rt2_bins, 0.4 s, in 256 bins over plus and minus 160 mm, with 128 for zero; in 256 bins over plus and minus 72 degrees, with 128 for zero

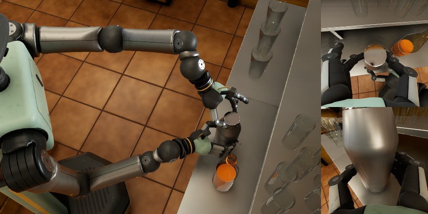R 699 -216 975, 97 6 -25, 6 -100 0, 75, tips 0 -48 145, 23 44 147, 0 44 147, -23 45 147. L 699 -207 1098, 42 -52 -75, -78 -62 -1, 46, tips 0 34 144, 23 -78 145, 0 -30 146, -23 -78 145. Camera 340 -655 2117, 13 48 -87, 95 -32 -3

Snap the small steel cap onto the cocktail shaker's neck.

0 128 128 128 128 128 128 134 128 128 128 128 128 128 128 128 128 128 128 128 129 127 138 128 128 128 192 128 128 128 128 128 128 128 128 128 128 128 128
